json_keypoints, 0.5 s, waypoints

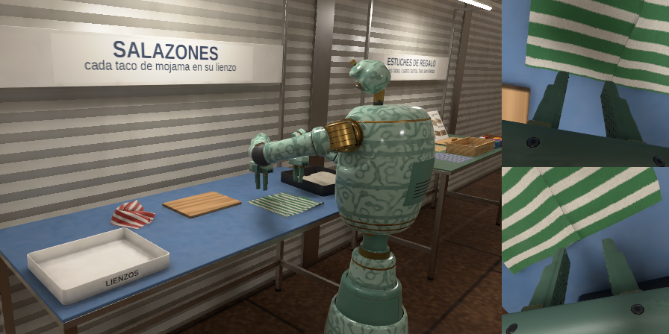R 496 -86 91, -10 12 -99, 96 -27 -12, 35. L 525 141 88, -8 1 -100, -100 -2 8, 35. Base. Camera -795 1474 643, 70 -67 -24, -69 -73 2
{"right": {"points": [507.5, -99.9, 210.1, 469.7, -78.7, 94.8, 522.2, -93.2, 88.0]}, "left": {"points": [533.8, 139.8, 207.4, 497.2, 140.1, 89.8, 552.0, 141.4, 85.6]}, "base": [0.0, 0.0, 0.000]}

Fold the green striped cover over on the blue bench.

{"right": {"points": [522.9, -64.0, 214.8, 493.8, -63.3, 94.8, 551.7, -63.2, 94.7]}, "left": {"points": [528.2, 131.9, 214.2, 499.2, 132.2, 94.2, 557.2, 133.7, 94.3]}, "base": [0.0, -0.2, 0.000]}
